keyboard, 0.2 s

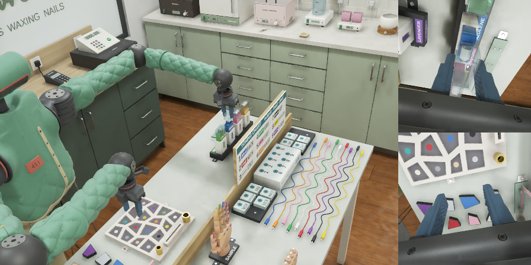R -329 1044 1043, 0 100 0, 86 0 -52, 50. L 48 1057 1654, 7 99 11, -85 0 53, 28. Base. Camera 1246, -5 57 82, 100 9 0

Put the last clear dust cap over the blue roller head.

L> f9 w1 x5
